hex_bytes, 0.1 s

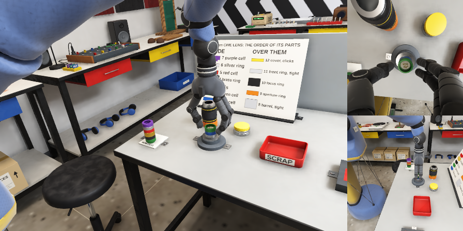R 77 395 731, -1 100 0, 84 0 -54, 54, tips 0 -39 176, 15 38 178, -15 38 178. Camera 468, -5 43 90, 99 12 0

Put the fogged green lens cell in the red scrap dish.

8017F27FD8037FA7C8ACF8008278008007CC8018007CC801
